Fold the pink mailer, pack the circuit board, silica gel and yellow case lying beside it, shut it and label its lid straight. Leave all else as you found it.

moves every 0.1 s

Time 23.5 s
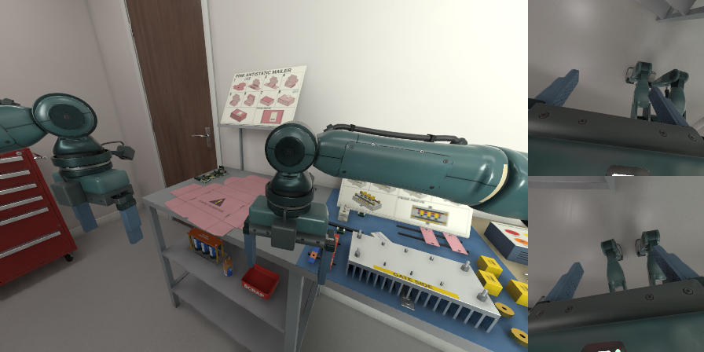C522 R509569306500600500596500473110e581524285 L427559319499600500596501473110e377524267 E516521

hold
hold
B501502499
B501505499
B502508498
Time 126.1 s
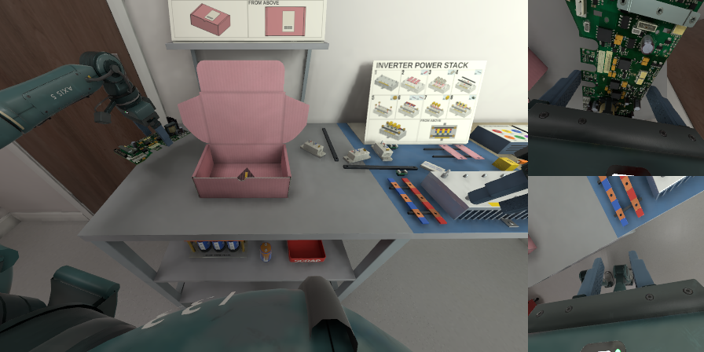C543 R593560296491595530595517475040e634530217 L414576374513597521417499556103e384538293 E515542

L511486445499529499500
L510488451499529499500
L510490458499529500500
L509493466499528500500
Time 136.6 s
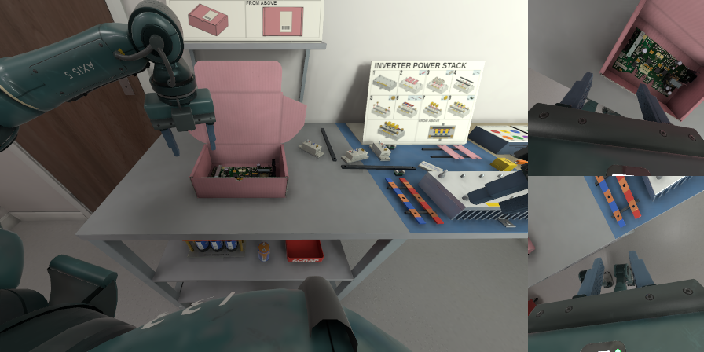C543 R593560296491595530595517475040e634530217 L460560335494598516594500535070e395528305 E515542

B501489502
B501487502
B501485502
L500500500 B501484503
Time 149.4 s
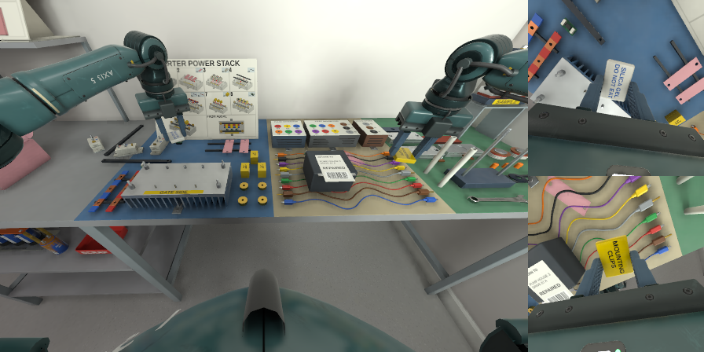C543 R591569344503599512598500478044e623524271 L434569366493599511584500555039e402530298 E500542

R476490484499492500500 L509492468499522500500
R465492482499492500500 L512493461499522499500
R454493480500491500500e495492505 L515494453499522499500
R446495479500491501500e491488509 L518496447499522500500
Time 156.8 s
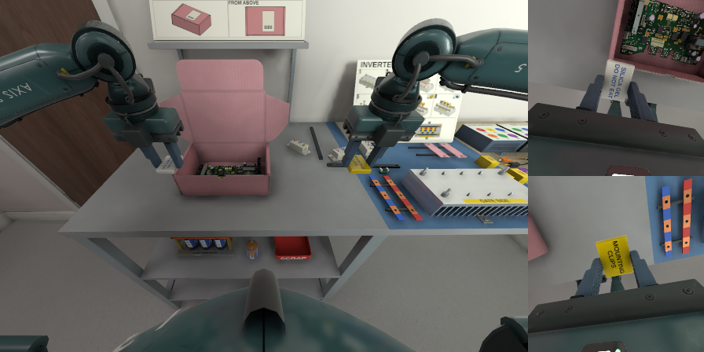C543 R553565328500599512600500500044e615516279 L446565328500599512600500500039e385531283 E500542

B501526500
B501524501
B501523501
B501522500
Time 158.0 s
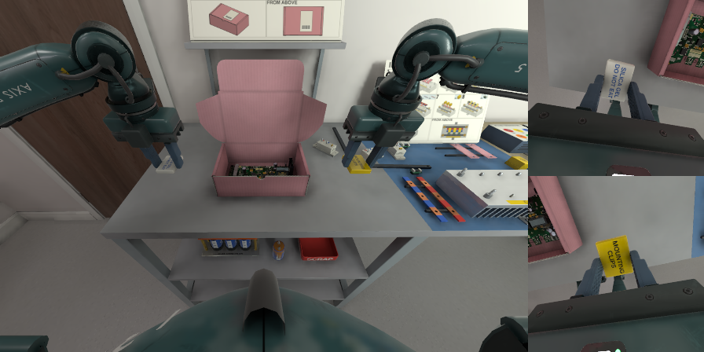C543 R553565328500599512600500500044e615516279 L446565328500599512600500500039e385531283 E500542

B501507500
B500506500
B500505500
hold
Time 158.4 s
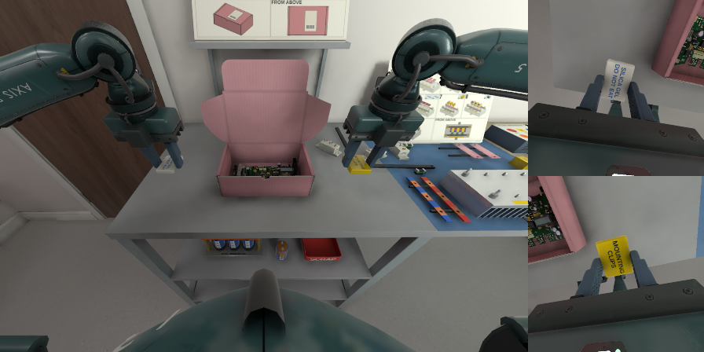C543 R553565328500599512600500500044e615516279 L446565328500599512600500500039e385531283 E500542

hold
hold
hold
hold
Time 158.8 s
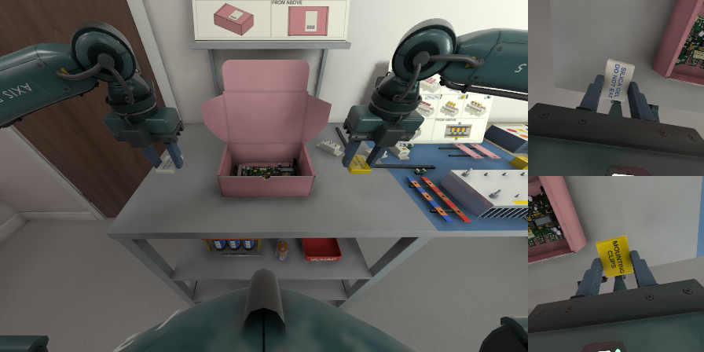C543 R553565328500599512600500500044e615516279 L446565328500599512600500500039e385531283 E500542

L535500510
L569500520
L581502524
L573502523501500500500
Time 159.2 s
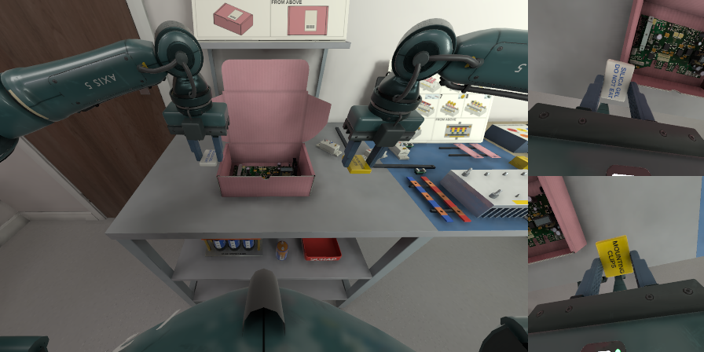C543 R553566328500599512600500500044e615516279 L472566336500599511600500500039e402528298 E500542

L563503521e558492527
L554504521502499500500
L544504520
L535505518
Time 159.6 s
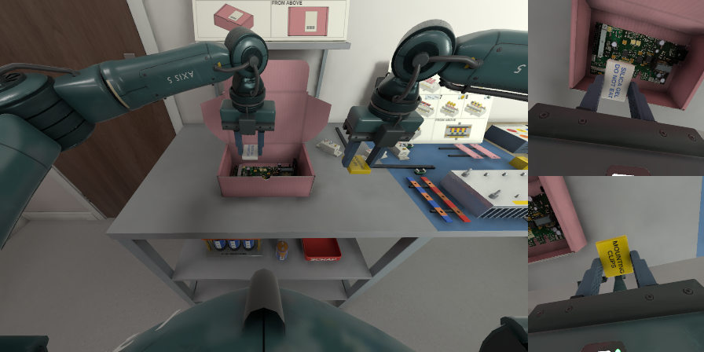C543 R553566328500599512600500500044e615516279 L493568344500599512600500501039e425526307 E500542

L525506516
L517510514
L508523514
L502537513
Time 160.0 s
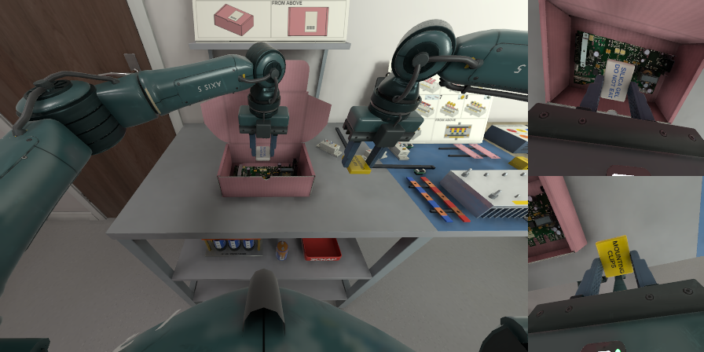C543 R553566328500599512600500500044e615516279 L500575350500599512600500501039e434529309 E500542

L499546508
L499546503
L500533501
L500519500500501500500
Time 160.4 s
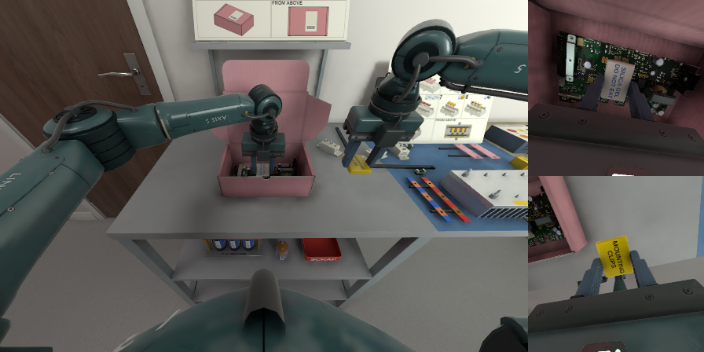C543 R553566328500599512600500500044e615516279 L500591352500599512600500501039e434538310 E500542

L500509500
L500506500
hold
hold
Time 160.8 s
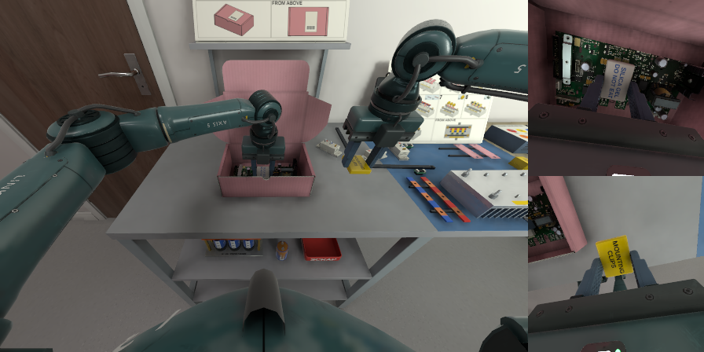C543 R553566328500599512600500500044e615516279 L500593352500599512600500500039e434539310 E500542

L500501500500500500512
hold
hold
hold
L500498500
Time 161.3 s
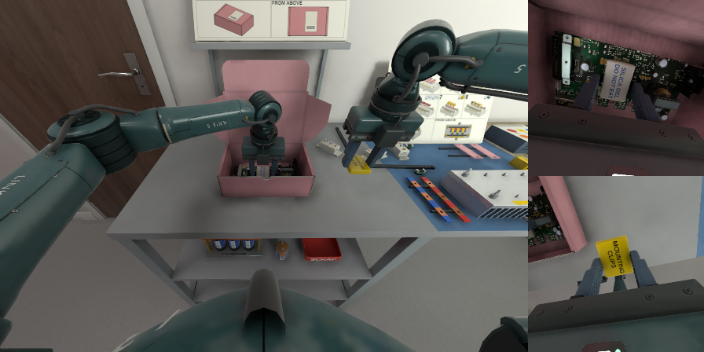C543 R553566328500599512600500500044e615516279 L500594352500599512600500500051e434539310 E500542

L500493500
L500485500
L500477499
L500470498
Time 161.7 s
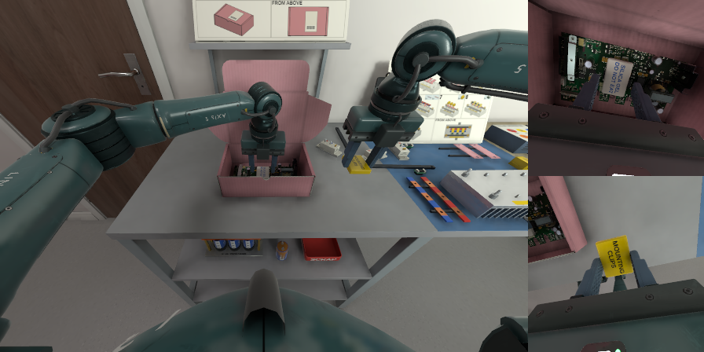C543 R553566328500599512600500500044e615516279 L500588352500599512600500500051e434537310 E500542

L500461498
R494500501 L496455498500498500500
R465500510 L471457500499492496500
R434500518 L443463503498486493503
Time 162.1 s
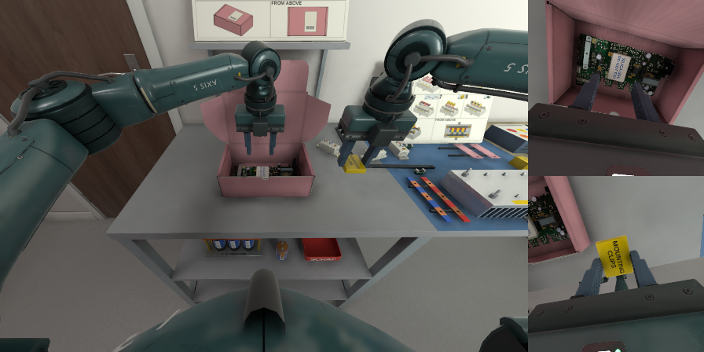C542 R547566330500599512600500500044e610515283 L495570351501599512600498505051e429528309 E500542

R421501522e438486544 L430467506497483491500
R428502521e439490535 L435468505496482491504
R439502519e444495527 L443470505496482491500
R446502519e449500521 L448472507496482491500
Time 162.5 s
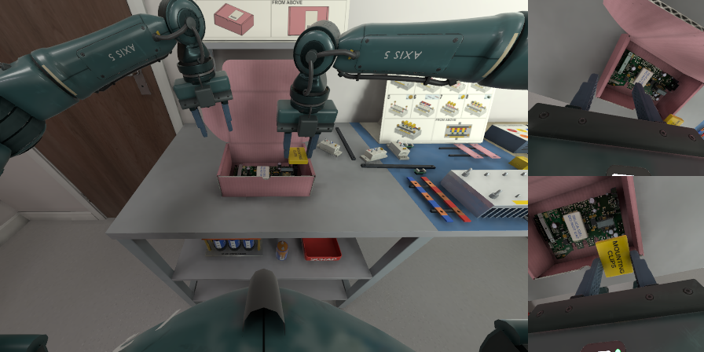C543 R518566338501599512600499500044e585510299 L467556353512599509594486531055e409526301 E500542

R455503519e456504516 L453475508495482492500
R465504519e463505511 L459478508494482492500
R476505518500499501500e472506508 L467482509495483492500
R484509517 L474485510495483493503
